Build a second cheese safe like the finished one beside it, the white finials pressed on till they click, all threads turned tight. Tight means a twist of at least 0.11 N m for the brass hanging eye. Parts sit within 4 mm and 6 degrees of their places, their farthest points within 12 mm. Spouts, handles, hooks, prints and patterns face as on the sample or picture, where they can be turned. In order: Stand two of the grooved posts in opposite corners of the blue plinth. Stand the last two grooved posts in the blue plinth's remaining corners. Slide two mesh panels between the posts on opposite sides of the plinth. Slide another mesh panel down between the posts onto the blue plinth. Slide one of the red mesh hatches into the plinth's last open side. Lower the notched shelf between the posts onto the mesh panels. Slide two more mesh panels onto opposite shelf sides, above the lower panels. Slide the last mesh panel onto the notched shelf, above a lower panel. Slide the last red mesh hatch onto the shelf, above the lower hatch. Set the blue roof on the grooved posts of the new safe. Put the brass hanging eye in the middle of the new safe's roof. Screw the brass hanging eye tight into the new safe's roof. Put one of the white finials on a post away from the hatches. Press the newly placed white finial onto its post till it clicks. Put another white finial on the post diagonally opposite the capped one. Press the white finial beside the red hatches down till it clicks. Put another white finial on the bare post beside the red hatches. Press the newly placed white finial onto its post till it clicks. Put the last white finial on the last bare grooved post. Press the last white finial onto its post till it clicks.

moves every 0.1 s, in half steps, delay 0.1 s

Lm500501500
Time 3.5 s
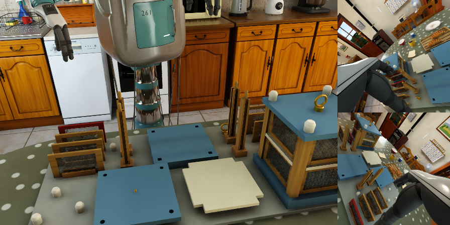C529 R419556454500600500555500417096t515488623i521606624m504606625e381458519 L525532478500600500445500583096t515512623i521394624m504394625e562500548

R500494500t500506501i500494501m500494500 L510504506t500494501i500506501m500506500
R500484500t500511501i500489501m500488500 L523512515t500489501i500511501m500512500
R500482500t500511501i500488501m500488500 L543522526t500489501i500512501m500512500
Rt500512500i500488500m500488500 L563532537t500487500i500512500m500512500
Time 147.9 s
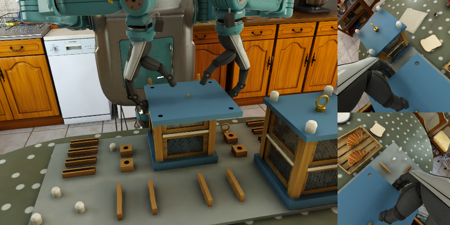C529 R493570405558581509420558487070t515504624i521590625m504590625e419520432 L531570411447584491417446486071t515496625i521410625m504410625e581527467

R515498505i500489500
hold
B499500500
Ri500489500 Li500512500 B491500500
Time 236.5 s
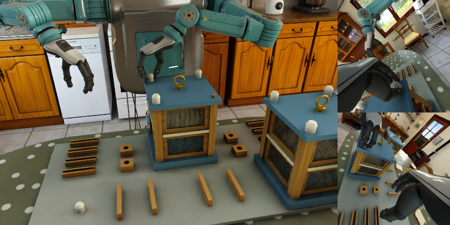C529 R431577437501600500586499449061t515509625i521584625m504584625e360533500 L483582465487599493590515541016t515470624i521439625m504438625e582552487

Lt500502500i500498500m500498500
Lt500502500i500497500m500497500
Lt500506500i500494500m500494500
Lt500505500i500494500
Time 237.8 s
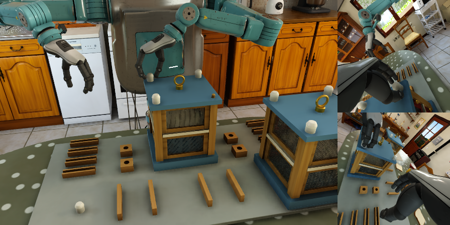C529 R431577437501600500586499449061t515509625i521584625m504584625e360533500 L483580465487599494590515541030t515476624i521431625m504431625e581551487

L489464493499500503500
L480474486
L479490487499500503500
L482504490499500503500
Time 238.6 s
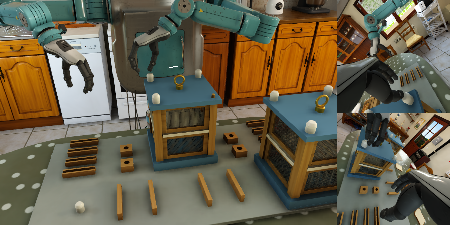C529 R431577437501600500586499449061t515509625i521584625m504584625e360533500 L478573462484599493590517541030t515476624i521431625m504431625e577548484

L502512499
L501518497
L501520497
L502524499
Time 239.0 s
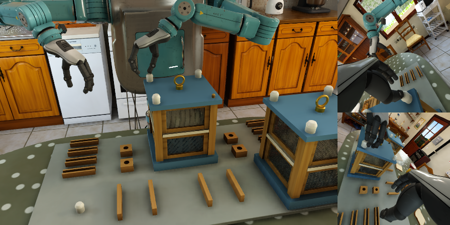C529 R431577437501600500586499449061t515509625i521584625m504584625e360533500 L478575462484598493590518541028t515474624i521431625m504431625e577550484

L501530497
L501532497t499505501
L501534497t499507502
L501534497t499510503
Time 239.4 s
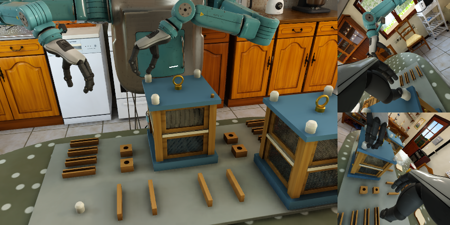C529 R432577438501600500586499449061t515509625i521584625m504584625e360533500 L478576462484598493589518541023t516469622i521431625m504431625e577550485

Lt499512503
Lt498514504
Lt498515504
R499502494500502500500t500503500i500497500m500497500 L499532498t498520504i500497500m500497500
R501514481500504500500t500505500i500495500m500495500 L499522498t498528502i500491500m500491500
R503530461500510500500t500506500m500495500 L499510498t498537500i500486500m500486500
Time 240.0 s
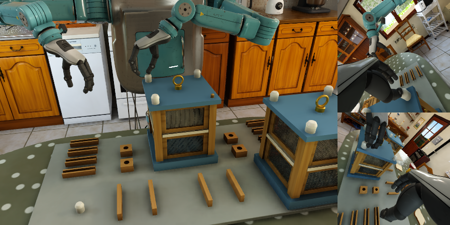C529 R432578437501600499586499448058t515510625i521583625m504583625e361533499 L478576462484598493590517541026t516470623i521430625m504429625e577550485

R506548439500518500500i500495500m500495500e520494463 L498500497t499538498i500488500m500488500
R509558425500526500500t500504500m500497500e531494450 L501492497t500534497
R510562418500532500500t500508499i500494499m500497499e537500444 L502478499t500506499
R508566414500538500500t500501500i500499500m500499500e539504444 L503470501t501487501
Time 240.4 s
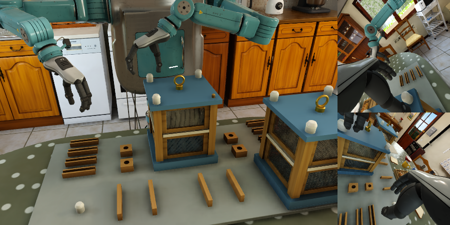C529 R433588424500600500577500436047t515515625i521578625m504577625e365532492 L478574462485599493590517541078t515510622i521416625m504416625e577549484

R507568413498542501500 L509464499t500482502
R508566412498544501500m500501500 L522460498500498500500t501487501
R511566412498544501500t500499500 L550466498502494499500e540474516
R511568412498542501500 L576476499501492497500t500497500
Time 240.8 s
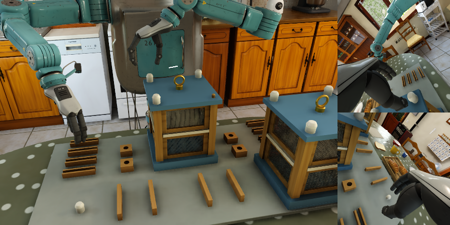C529 R435602405500600501555501416046t515516625i521577625m504577625e375534479 L481567462485599493589517542062t515492624i521416625m504416625e578545484

R509570413498542501500 L595490500502490496500
R509570416498540501500 L604500499504488495500
R507574422497534499500e584542453 L606508498503486494500
R506574431497528499500 L606514498503484494500
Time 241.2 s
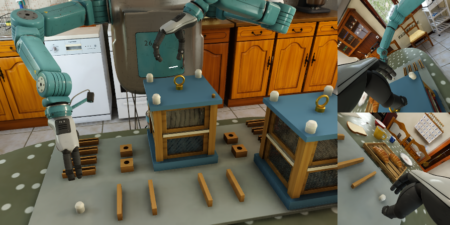C529 R437619385500600501526501403046t515516624i521577625m504578625e394543465 L505565462489599493585513551060t515490624i521416625m504416625e597543496

R505562453498520501500 L606518498504484495500
R502548476498512501500 L606518498504484495500
R499528491 L606518498505484492500e556496576
L604520499505484492500e550492577
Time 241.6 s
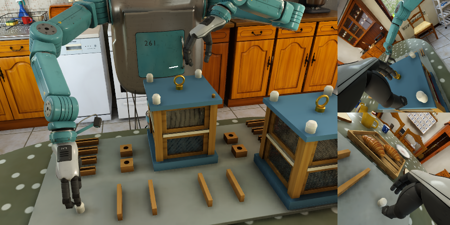C529 R437630379500600500516500401046t515516624i521577625m504578625e405551462 L528569461493600495579508561060t515490624i521416625m504416625e610544512

L604520499506484494500
L606520498504484495500
L607518497504486495500
L606518498504486495500
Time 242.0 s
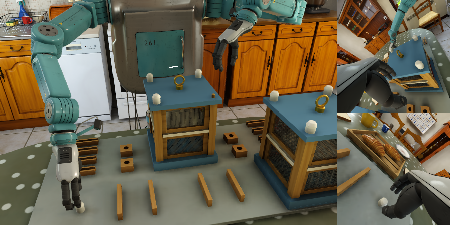C529 R437630379500600500516500401046t515516624i521577625m504578625e405551462 L551573461497600498571504570060t515490624i521416625m504416625e618543528

L604516499504488495500
L598514498504490495500
L580510497502492496500
L556506500
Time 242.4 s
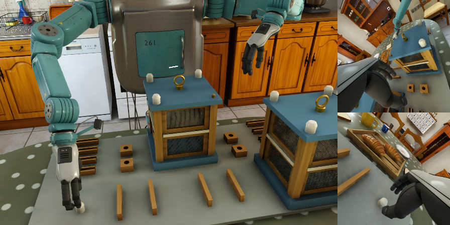C529 R437630379500600500516500401046t515516624i521577625m504578625e405551462 L571576461500600500566500575060t515490624i521416625m504416625e621542540

R500500500 L528502500
hold
hold
L500500500
R500502500t500503500i500497500m500498501
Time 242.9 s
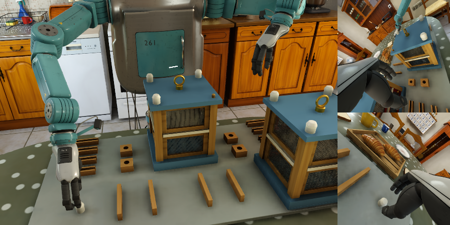C529 R437630379500600500516500401046t515516624i521577625m504578625e405551462 L575576461500600500566500575060t515490624i521416625m504416625e622542541

R502518499t500505500i500495500m500496501
R502534499t500505500i500495500m500495500
R500542500t500505500i500495500m500494500
R499538498t500505500i500495500m500494500
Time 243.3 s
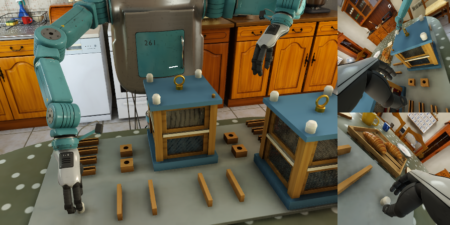C529 R437635379500600500516500401036t515521625i521572625m504573625e407555462 L575576461500600500566500576060t515490624i521416625m504416625e622542541

R500528500i500495500m500495500
R500516500t500504500i500495500m500494500
Rt500505500i500495500m500494500
R500502500t500505500i500495500m500495500
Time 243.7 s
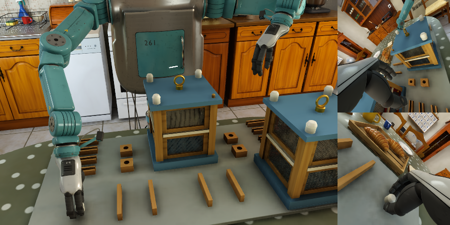C529 R437639379500600500516500401025t515526625i521566626m504566626e409558462 L575576461500600500566500576060t515490624i521416625m504416625e622542541

Rt500505500i500495500m500494500
Rt500505500i500494500m500494500
Rt500505500i500494500m500494500
Rt500502499i500498499m500499499
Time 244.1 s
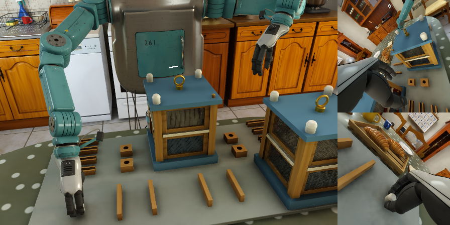C529 R437639379500600500516500401016t515529625i521561626m504560626e409558462 L575576461500600500566500576060t515490624i521416625m504416625e622542541

R500492500t500507498i499496499m500499499
R500478500t501512496i499494497m500497498
R506448503500496500500t501515495i499491497m500496498
R514422508500492500500t501514496m500495498e467442499
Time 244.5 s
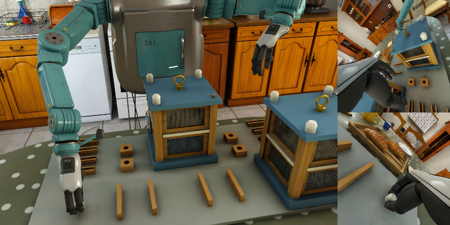C529 R438636379500600500517500401015t515531624i521561626m504560625e408557462 L575576461500600500566500576060t515490624i521416625m504416625e622542541

R530410515500490500500e468434500
R542408524502486499500i500490497e472438503
R555414530502484499500
R561418533500482500500
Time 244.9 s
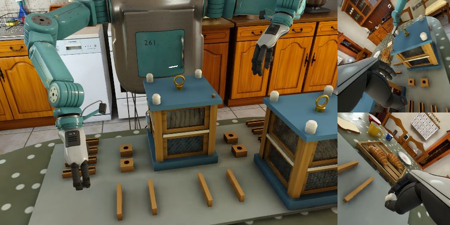C529 R446615383500600500527500404014t515531624i522560626m504560625e400541462 L575576461500600500566500576060t515490624i521416625m504416625e622542541

R568426537500482500500t501512497i499492498
R572430539502480499500t501510498i499493498m501496499
R577436540502480499500i499494498m501497499e511458498
R578440542501478502500
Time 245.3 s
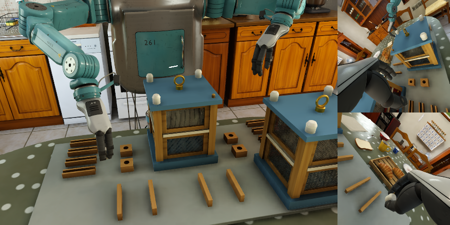C529 R459601391500600500538500408014t515530625i521560626m504560625e400535463 L575576461500600500566500576060t515490624i521416625m504416625e622542541

R581442543501478502500 L500500500
R582444545502478499500
R582450545502478499500
R585452545500478500500
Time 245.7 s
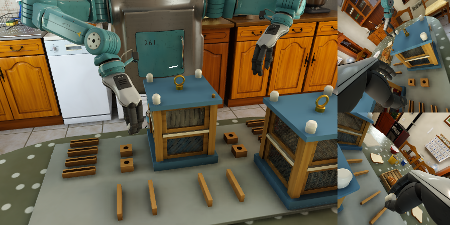C529 R479588401500600500554500416015t515530625i521560626m504560626e406527461 L575576461500600500566500576060t515490624i521416625m504416625e622542541

R587454546500478500500e544472493
R587458546500478500500e547474493
R588462548502478499500e550480494
R590464547502480499500e557482494
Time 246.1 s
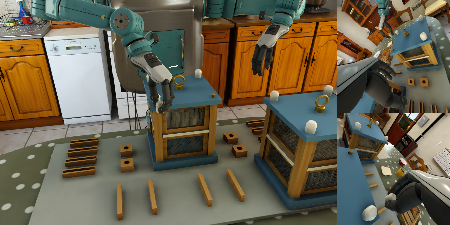C529 R498579411500600500567500426015t515530625i521560626m504560626e416522460 L575576461500600500566500576060t515490624i521416625m504416625e622542541

R591466548499482498500e560486495
R592472550499482498500e563488497
R592480550500482500500e567492500
R590486547500484500500e569494503
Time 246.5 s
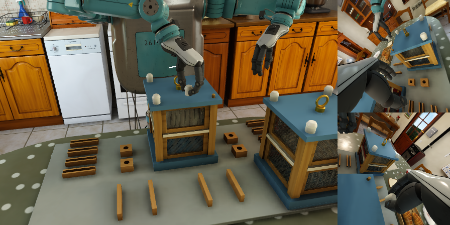C529 R515573421500600500576500435015t515530625i521560626m504560626e426519459 L575576461500600500566500576060t515490624i521416625m504416625e622542541

R578502542500488500500e560502504
R560512532499492498500e549504504
R534526519
R517526509502498499500
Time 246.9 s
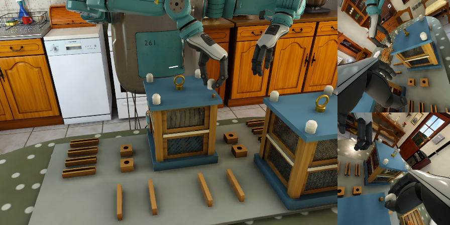C529 R531575429500600500581500441015t515530625i521560626m504560626e440520460 L575576461500600500566500576060t515490624i521416625m504416625e622542541

R504518502
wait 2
R500500500
hold
R501504502501500502500
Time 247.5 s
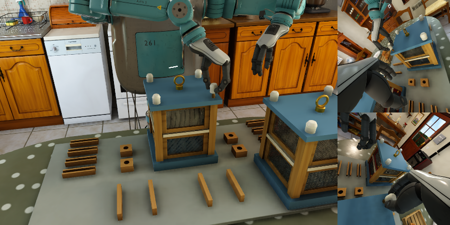C529 R531577429500600501581500441015t515530625i521560626m504560626e441521460 L575576461500600500566500576060t515490624i521416625m504416625e622542541

R500506504502500503500
R499512503502500503500
R500514500
R500518500
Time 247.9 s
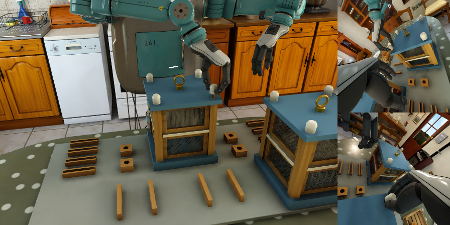C529 R531579430498600502581503441015t515530625i521560626m504560626e442522460 L575576461500600500566500576060t515490624i521416625m504416625e622542541

R500516500t502510497
R500510500
R500504500
hold
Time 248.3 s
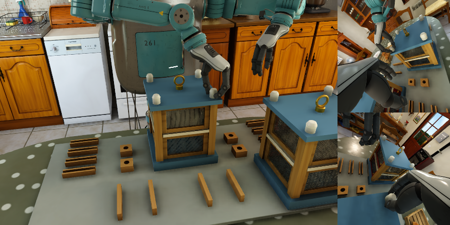C529 R531582430498600502581502441014t516530624i521560626m504560625e442523459 L575576461500600500566500576060t515490624i521416625m504416625e622542541

hold
Rt501505499i500497499m500498500
Rt500500501i500500501m500500501
Rt500499500i500501500m500501500
Rt500499500i500502500m500502500
Rt500498499i500502499m500503499
Rt500497500i500503500m500503500
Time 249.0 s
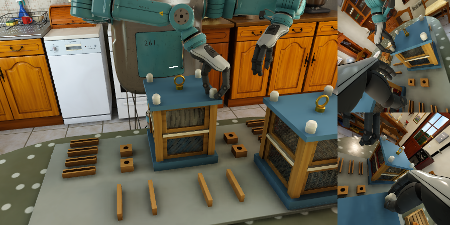C529 R531582430498600502581502441018t516529625i521562626m504561626e442523459 L575576461500600500566500576060t515490624i521416625m504416625e622542541

Rt500494500i500507500m500508500
Rt500496500m500507500
Rt500498500
hold
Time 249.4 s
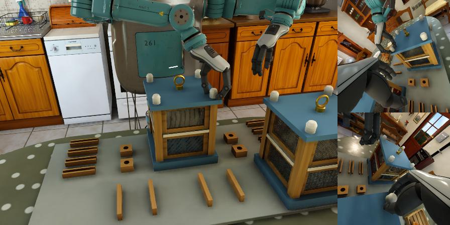C529 R531582430498600502581502441030t515524625i521569626m504568626e442523459 L575576461500600500566500576060t515490624i521416625m504416625e622542541

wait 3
R500498500
R500494500
R500488500
R500478500
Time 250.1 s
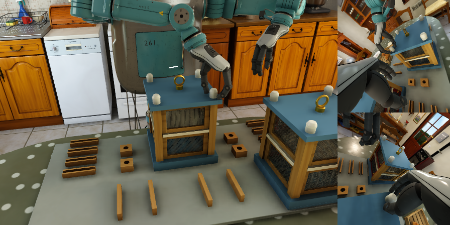C529 R531581430498600502581502441030t515524625i521569626m504569625e442523460 L575576461500600500566500576060t515490624i521416625m504416625e622542541

R500464500
R506462494
R516470488499500498500
R521488485496500498500
